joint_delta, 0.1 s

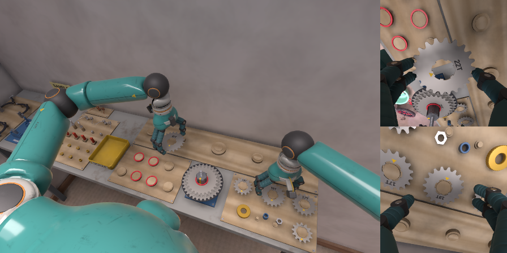R joints 66 78 -61 119 88 -82 -56, 392 -279 61, 1 4 -100, -37 93 3, 90, tips 0 -54 145, 12 53 147, -12 53 147. L joints 87 48 -63 105 -86 95 51, 422 89 136, -4 -5 -100, 92 -40 -2, 86, tips 0 52 146, 12 -51 147, -12 -50 147. Torso joints 481. Base. Camera 13 -206 749, 59 31 -74, 36 -93 -10

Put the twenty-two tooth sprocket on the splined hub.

R500500500500500500500501t500500500i500500500m500500500 L532454510512524509569485t500495500i500505500m500503500 B500500500
